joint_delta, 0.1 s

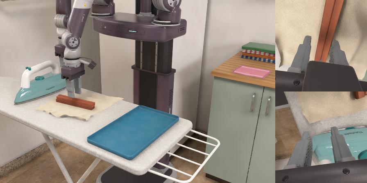R joints -6 24 45 105 0 6 97, 346 -159 993, -1 0 -100, 100 -1 -1, 36. L joints -29 59 15 83 0 22 -52, 444 -20 943, 1 0 -100, -99 -15 -1, 36. Torso joints 890. Base. Camera 1226 852 1425, -76 -53 -38, -58 82 1

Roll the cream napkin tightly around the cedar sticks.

R485587450387501576483500 L567511490478501524432500 B500500500
